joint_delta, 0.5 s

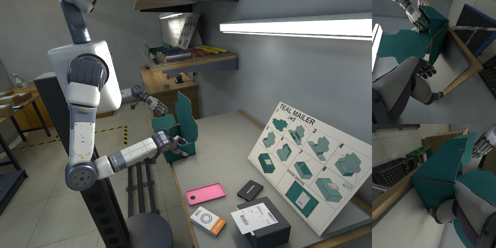R joints -23 13 -13 118 40 -52 -107, 379 -104 935, 70 0 -72, -10 99 -10, 3, tips 16 33 123, 22 52 124, 8 51 126, -13 50 121, -27 51 108. L joints -39 22 22 127 74 -56 -116, 344 297 1010, 71 8 -70, -10 99 0, 52, tips 15 -13 124, 21 -80 126, 4 -80 126, -12 -81 122, -27 -83 109. Torso joints 914. Base. Camera 223 -959 1540, 18 87 -45, 96 -26 -11

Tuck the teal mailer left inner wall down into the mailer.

R502505498483514522480497t504537482i498482491m497487493r501496498l500500500 L521497469521454496545501t500500500i500500500m500500500r500500500l500499500 B500500500
